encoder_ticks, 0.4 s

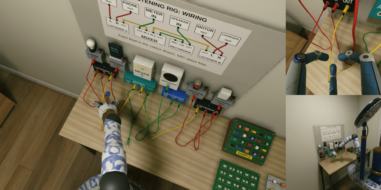R joints 20 16 44 122 27 13 89, 509 230 122, 42 45 -79, 4 -88 -48, 26, tips 0 -21 133, 18 11 133, -18 10 133. Torso joints 461. Base. Camera 199 -93 1282, 35 13 -93, 38 -92 1
2276,2233,2545,3440,2351,2195,3057,26,0,-21,133,18,11,133,-18,10,133,461,0,0,2048

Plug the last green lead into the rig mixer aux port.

2159,2322,2355,3265,2194,2614,2599,26,0,-21,133,19,11,132,-18,10,133,461,0,0,2048
